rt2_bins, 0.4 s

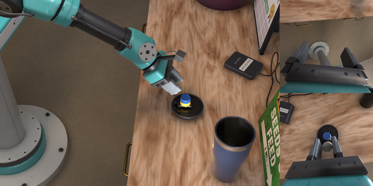R 822 -140 868, 67 6 -74, 9 -100 0, 31. L 529 215 1023, 28 -31 -91, -9 -95 29, 94. Camera 989 -1033 1837, -20 64 -74, 96 28 -2

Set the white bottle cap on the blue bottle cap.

0 133 128 128 128 128 128 179 128 128 128 128 128 128 0
